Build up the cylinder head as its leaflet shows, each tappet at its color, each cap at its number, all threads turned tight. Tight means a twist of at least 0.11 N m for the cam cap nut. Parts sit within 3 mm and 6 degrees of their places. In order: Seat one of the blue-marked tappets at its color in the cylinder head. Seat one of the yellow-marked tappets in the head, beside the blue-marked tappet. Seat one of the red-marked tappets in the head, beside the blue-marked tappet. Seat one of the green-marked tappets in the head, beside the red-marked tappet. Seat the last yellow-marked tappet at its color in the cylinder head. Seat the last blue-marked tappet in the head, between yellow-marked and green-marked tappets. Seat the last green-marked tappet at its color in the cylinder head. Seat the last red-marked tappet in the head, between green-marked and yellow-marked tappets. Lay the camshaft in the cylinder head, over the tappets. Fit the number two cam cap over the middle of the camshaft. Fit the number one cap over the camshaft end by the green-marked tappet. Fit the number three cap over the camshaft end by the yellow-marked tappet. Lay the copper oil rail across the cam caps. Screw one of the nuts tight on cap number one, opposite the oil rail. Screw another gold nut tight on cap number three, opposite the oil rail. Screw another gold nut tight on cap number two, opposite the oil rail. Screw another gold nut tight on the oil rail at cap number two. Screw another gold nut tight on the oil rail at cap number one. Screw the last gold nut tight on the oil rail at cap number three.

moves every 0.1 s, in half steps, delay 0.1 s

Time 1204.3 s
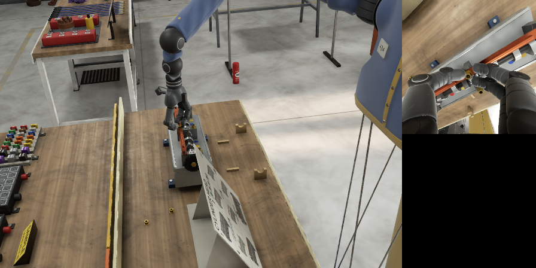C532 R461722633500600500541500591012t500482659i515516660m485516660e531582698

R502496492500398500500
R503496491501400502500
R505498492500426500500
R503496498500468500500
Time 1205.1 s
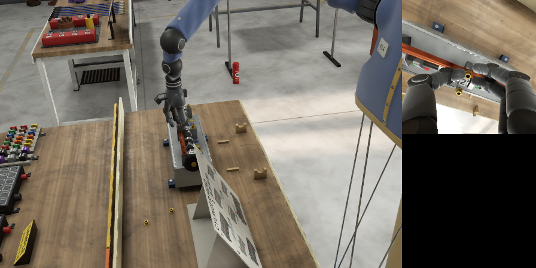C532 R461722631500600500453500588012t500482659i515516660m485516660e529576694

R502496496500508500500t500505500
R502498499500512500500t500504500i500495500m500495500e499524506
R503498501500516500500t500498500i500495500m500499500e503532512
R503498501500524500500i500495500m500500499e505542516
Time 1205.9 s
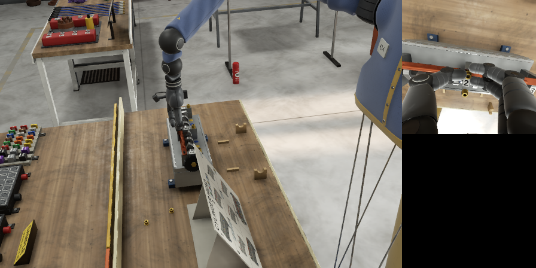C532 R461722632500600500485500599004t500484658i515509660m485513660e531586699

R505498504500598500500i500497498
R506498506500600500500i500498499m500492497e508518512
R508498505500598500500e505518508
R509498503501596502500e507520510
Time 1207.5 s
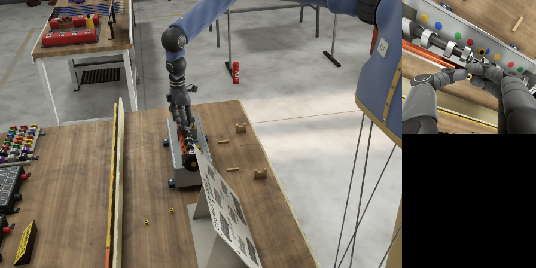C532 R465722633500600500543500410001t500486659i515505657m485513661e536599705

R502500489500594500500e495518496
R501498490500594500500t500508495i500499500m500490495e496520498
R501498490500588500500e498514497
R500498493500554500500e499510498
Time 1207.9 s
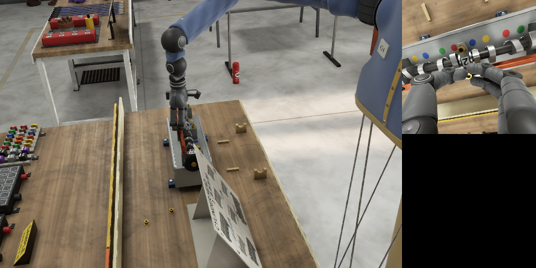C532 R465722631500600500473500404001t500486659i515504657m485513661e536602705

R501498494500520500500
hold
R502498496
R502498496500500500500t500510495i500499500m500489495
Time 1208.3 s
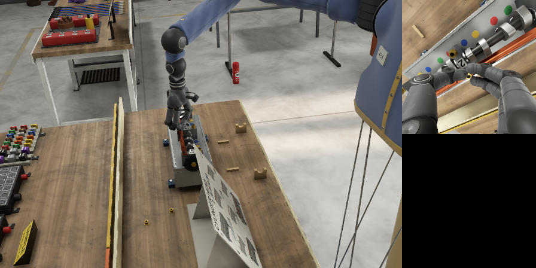C532 R465722631500600500450500414000t500486659i515504657m485513661e535603705

R502498496500510500500t500515491i500495497m500485492e498492497
R501498494500520500500t500517489i500493496m500483491e496482493
R501498494500526500500t500517489
R499498496500528500500
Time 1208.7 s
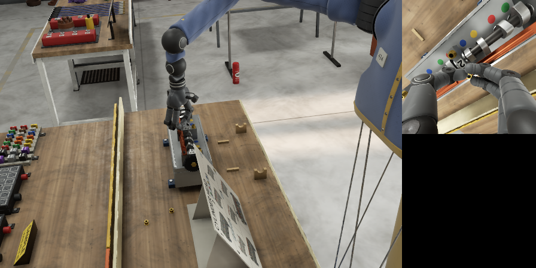C532 R465722631500600500443500418000t500486659i515500655m485514661e535601704

R499498496500530500500m500482490e496502498
R499498496498530501500
R498498494498530501500
R499498496500530500500t500518488i500496498m500481490
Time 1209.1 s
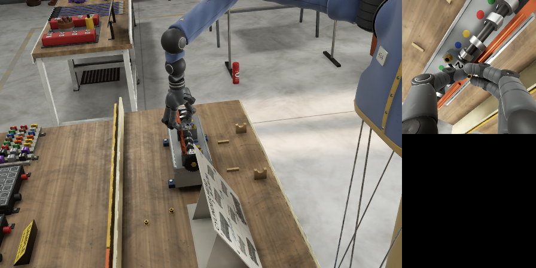C532 R464722630500600500426500433000t500486659i515500655m485514661e535600704

R499498496500528500500
R499498496500524500500
R499498496500522500500
R499498496500522500500
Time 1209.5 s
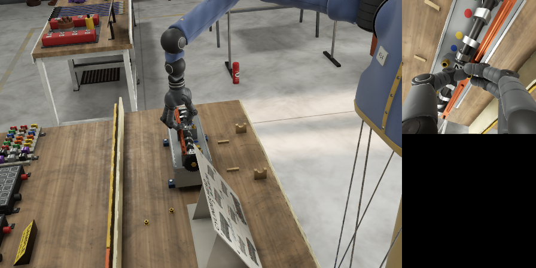C532 R464722630500600500413500450000t500487660i515499655m485514661e535602704

R499498496500524500500e497500495
R498498497500524500500e494486494
R498498497500522500500e493480493
R498500497501522502500
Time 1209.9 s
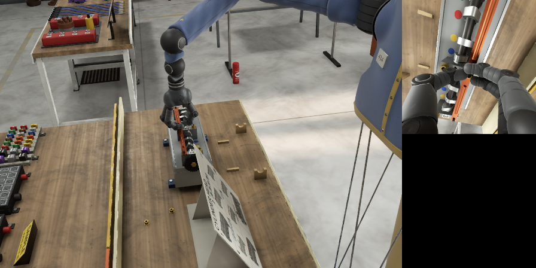C532 R464722630500600500406500467000t500487660i515499656m485514662e534601703

R498500497501522502500
R498500497498522501500t500518488i500495498m500480489
R498500497498524501500
R499500498500524500500e499502498
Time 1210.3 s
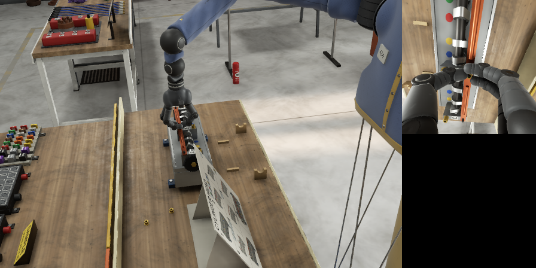C532 R463722630500600500401500483000t500487660i515499656m485514662e534600703

R499500498500522500500
R498500497500522500500
R499500498500524500500
R499500498500522500500
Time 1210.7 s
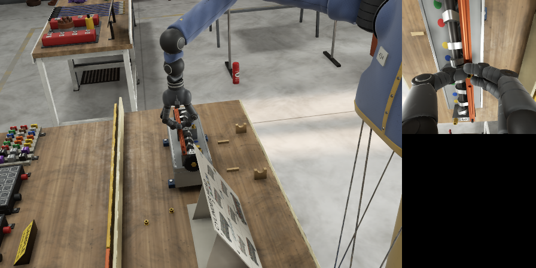C532 R463722630500600500400500501000t500487660i515499656m485514662e534600703

R499500498498516501500
R502496499500500500500
hold
hold
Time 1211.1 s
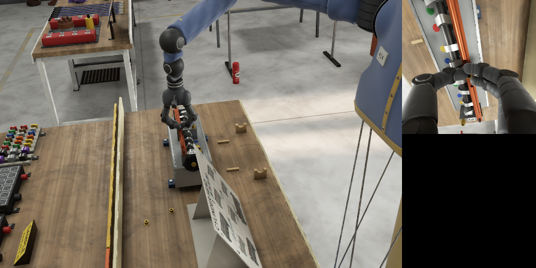C532 R463722630500600500401500512000t500487660i515499656m485514662e534601703

hold
hold
R502498499500510500500
R502498499500520500500
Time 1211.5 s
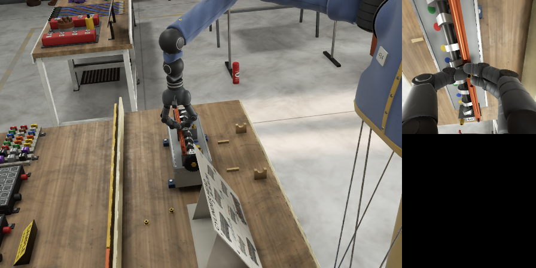C532 R463722630500600500401500511000t500487660i515499656m485514662e534601703

R502498499500514500500
hold
hold
R502498499501514502500
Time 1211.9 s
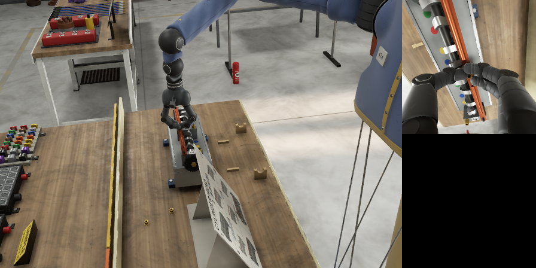C532 R463722630501600500402501520000t500487660i515499656m485514662e534601703

R500498500501526502500
R500498500500520500500
hold
hold
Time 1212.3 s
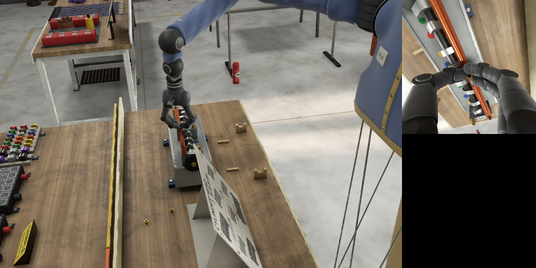C532 R462722630500600501405500532000t500487660i515499656m485514662e534602703

R502498499500512500500
R500498500500524500500
R500498500500518500500e500500500
R502498499
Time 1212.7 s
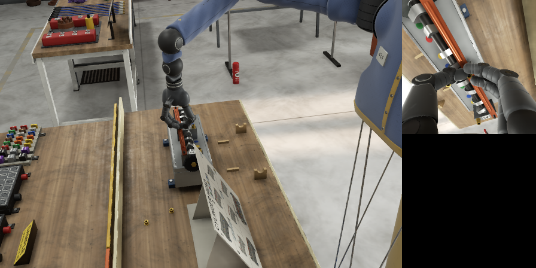C532 R462722630501600500409500541000t500487660i515499656m485514662e534603703

hold
hold
R502496499t500514491i500497497m500484491
R502494499t500505497i500499499m500494497
R502492499t500499500i500501500m500501500
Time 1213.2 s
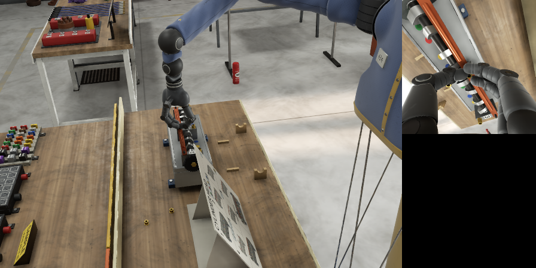C532 R462722630501600500409500542000t500487660i515499656m485514662e534602702

R502490499t500498500i500502500m500502500
Rt500496500i500504500m500504500
Rt500493499i500513501m500508499
Rt500496499i500515503m500504499
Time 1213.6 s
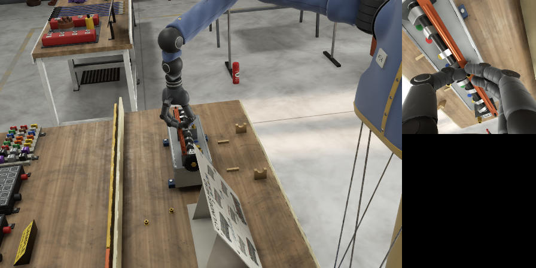C532 R462721630501600500409500542003t500483661i515502656m485516662e534602703

Rt500498499i500513503m500500499
Rt500501499m500498499
R503494498t500498499i500506501m500501499
R503476493t500492499i500511501m500508499
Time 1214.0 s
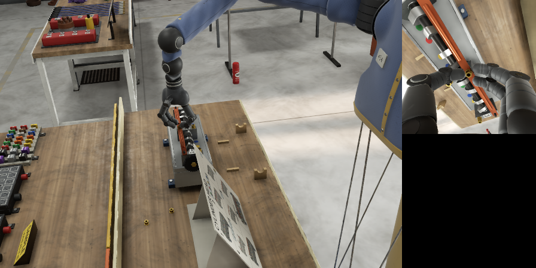C532 R462721630501600500409500542014t500480659i515516659m485518661e534602703

R502460482t500492500e495472492
R498464446499492503500e476458468
R494476413501480502500e457470445
R492488400500454500500t500499500e450484435
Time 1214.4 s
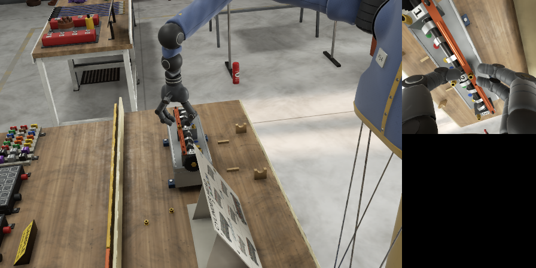C532 R462715623499600500408500538031t500473659i515526660m485526660e532596700

R491492403500428500500e453486435
R495494415500416500500e458486439
R497494426500414500500e464486442
R497496430500412500500e468488444
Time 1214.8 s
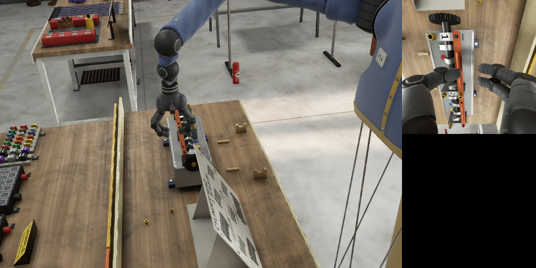C532 R459714603500600500401500486032t500472659i515527660m485526660e522591686

R497496433500412500500e469488446
R496496436500414500500e472486446
R497500437500412500500e474486445
R498502442500412500500
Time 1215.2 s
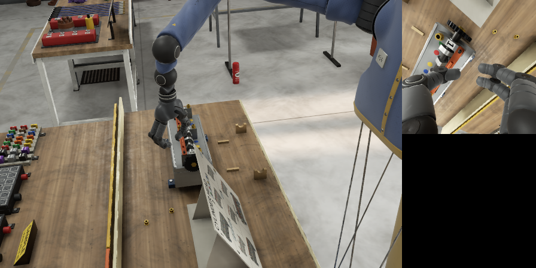C532 R458714589500600500431500428032t500472659i515527660m485526660e515587674

R496500443500412500500e477502453
R497510445500414500500e477506450
R498512446500414500500e478498448
R498516446500412500500e478496445
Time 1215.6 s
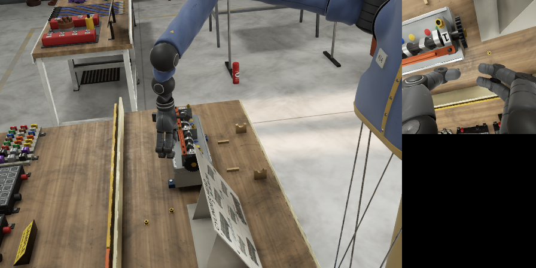C532 R457716577500600500489500401032t500472659i515527660m485526660e510586662

R498522449500412500500e480498444
R499532455500412500500e481502445
R498534456500414500500e484504446
R498538461501414502500e484506446
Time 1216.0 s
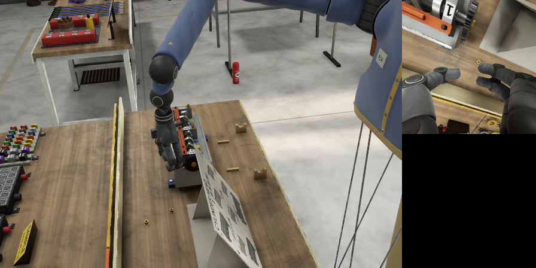C532 R456722566500600500553500415032t500472659i515527660m485526660e506584650

R501546466501412502500e484510446
R499548469500412500500e485510448
R500558474500412500500e485518448
R500564478500412500500e486520449
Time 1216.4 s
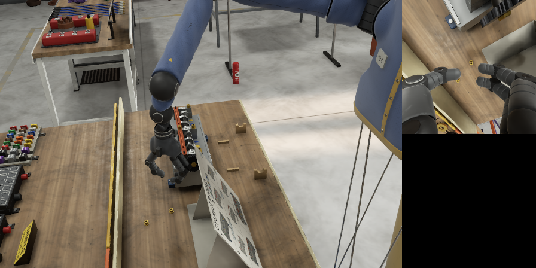C532 R456733559500600501594500465032t500472659i515527660m485526660e503585638

R501568483498414501500e487528454
R501570487498424501500e489558479
R502566492501434502500e491584501
R503554498500454500500e494584513
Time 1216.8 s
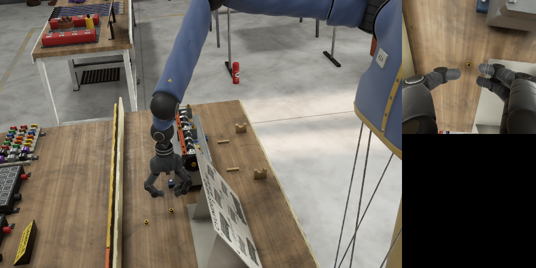C532 R455749556500600500597500525032t500472659i515527660m485526660e500591629

R503540501500472500500
R502520499499488503500e499538506
R504504495499496503500e500526507
hold
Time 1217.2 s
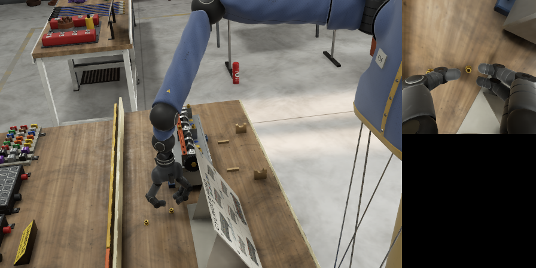C532 R455757556500600500590500543032t500472659i515527660m485526660e499603631

hold
hold
hold
hold
hold
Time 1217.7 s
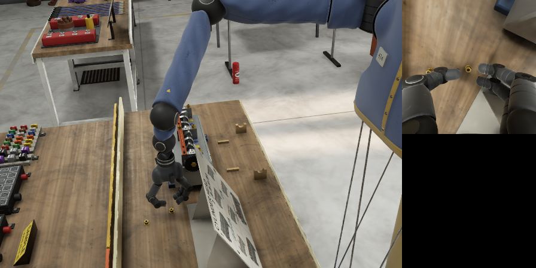C532 R455756556500600500590500543032t500472659i515527660m485526660e499604632

hold
R503510501500508500500t500505500i500496500m500496500
R501522502500516500500t500506500i500495500m500495500
R502526503500518500500i500495500m500495500
R504522502500518500500t500503500i500495500m500495500
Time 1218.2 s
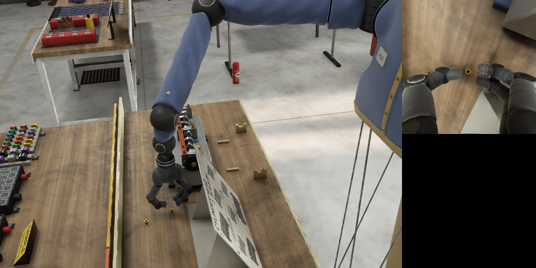C532 R455759556500600500593500537025t500476659i515524660m485524660e499606632

R503514501t500502500i500495500m500495500
R503510498t500502500i500495500m500495500
R502504496t500503500i500495500m500495500
R502502499t500504500i500495500m500495500
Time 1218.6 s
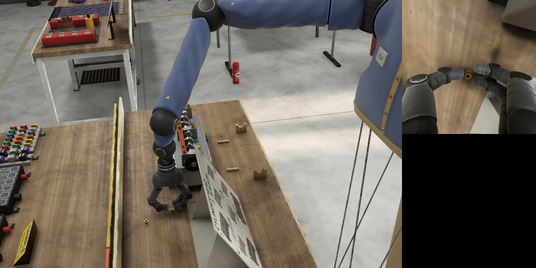C532 R455763557500600500595500530016t500479659i515518660m485518660e499610632

Rt500504500i500495500m500495500
Rt500504500i500495500m500495500
Rt500504500i500495500m500495500
Rt500500499i500495500m500499500
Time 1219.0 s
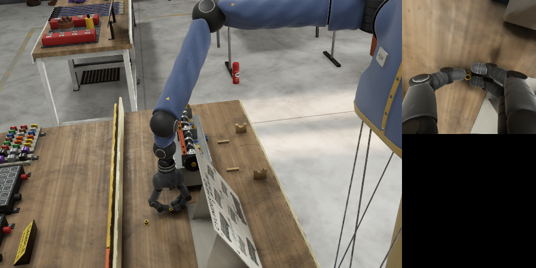C532 R455764557500600500595500530006t500483659i515512660m485512660e499611632

Rt500501498i500499499
Rt500503497i500499498m500497497
Rt500506497i500498498m500495497
hold
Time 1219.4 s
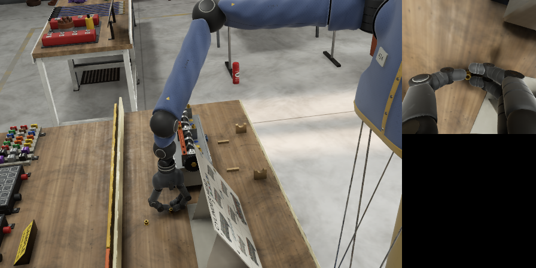C532 R455764557500600500595500530004t500484658i515509659m485512660e499611632

Rt500506497i500498499m500493497
Ri500498499
Rm500492496
hold
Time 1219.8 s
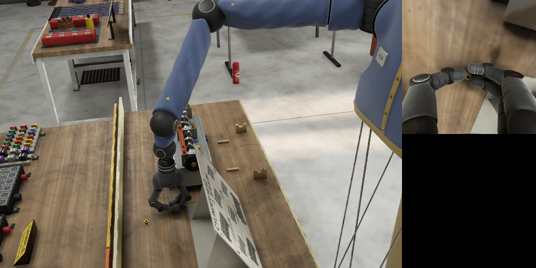C532 R455764557500600500595500530002t500484658i515506658m485513661e499611632

hold
R502498499
hold
hold
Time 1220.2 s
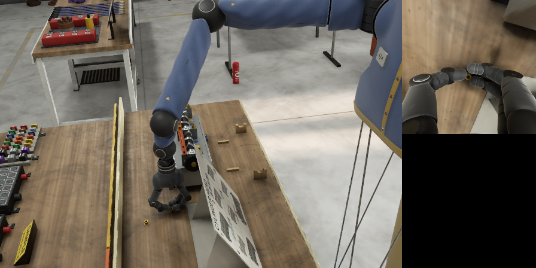C532 R455764557500600500595500530002t500484658i515506658m485513661e499611632

R503476501500498500500
R503452501500492500500
R502424499501478502500
R506408498502462499500e505452518
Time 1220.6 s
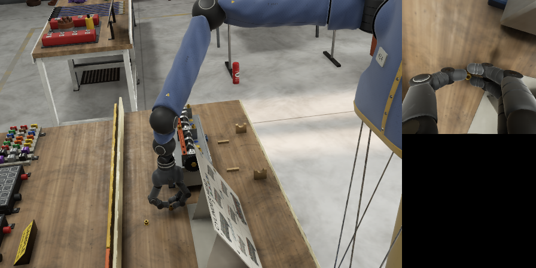C532 R455759557500600500595500533002t500484658i515506658m485513661e499607634

R504396499502446499500e506446520
R504396502502436499500e509430513
R503394505500428500500e510412505
R508398509502422499500e515430516
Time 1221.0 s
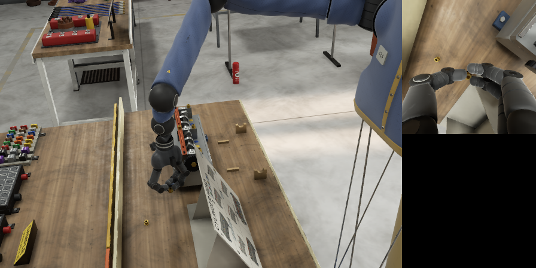C532 R455738557499600500576501565002t500484658i515506658m485513661e501593638

R507390510502418499500e516440525
R512398518502416496500e520438523
R514400529501416497500e525420524
R520412542502416499500e530430535
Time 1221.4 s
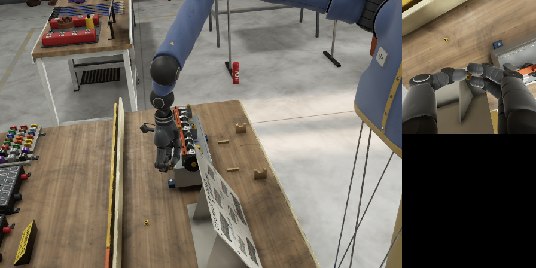C532 R457716560499600500525500597002t500484658i515506658m485513661e505576644

R528436561502418499500e528480572
R535472580502422499500e527524597
R536508589501428497500e526526588
R534534581502436499500
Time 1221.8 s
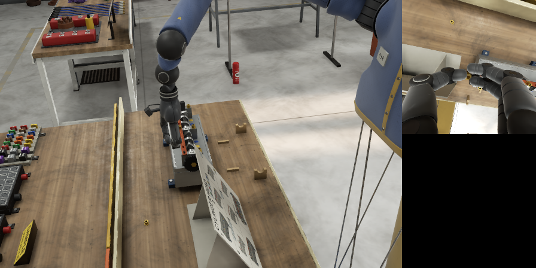C532 R462703573499600500465500594002t500484658i515506658m485513661e513569659

R525552553502448499500t500506498m500491495
R516562525502460499500
R508554509502476499500
R504540502500488500500
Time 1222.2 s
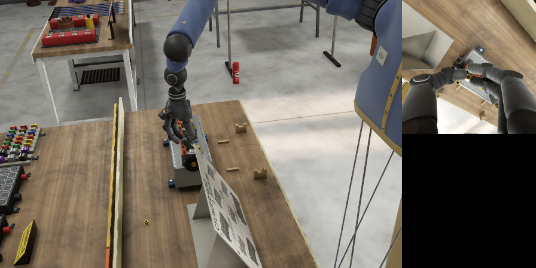C532 R467714586500600500430500572002t500485659i515506658m485513661e515573668

R503520501
R503504501
hold
hold
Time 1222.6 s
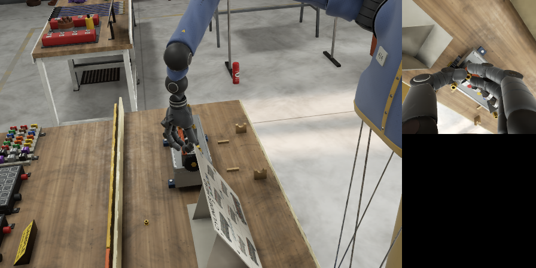C532 R467720587500600500427500568002t500485659i515506658m485513661e514576668

hold
hold
hold
R502498496500472500500
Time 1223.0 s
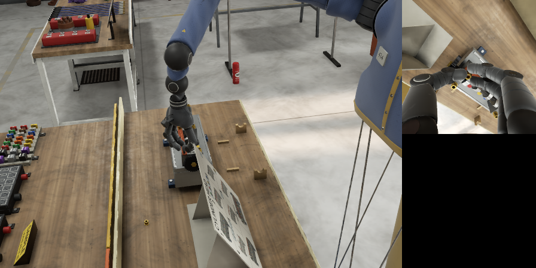C532 R467719587500600500427500568002t500485659i515506658m485513661e514576668

R504498495502448499500
R504500495503462501500
R502504496501490502500
R502506499500522500500e498512501
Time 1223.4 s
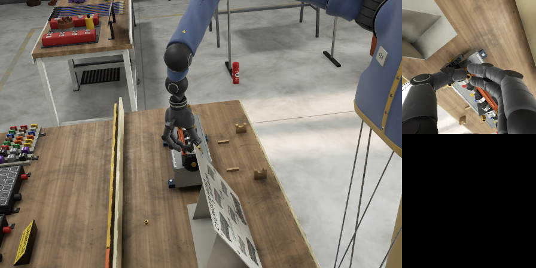C532 R468720586500600500413500549002t500485659i515506658m485513661e514575666

R499504503498548501500
R499502503498572501500
R499500506500590500500
R501500504500596500500e500530514
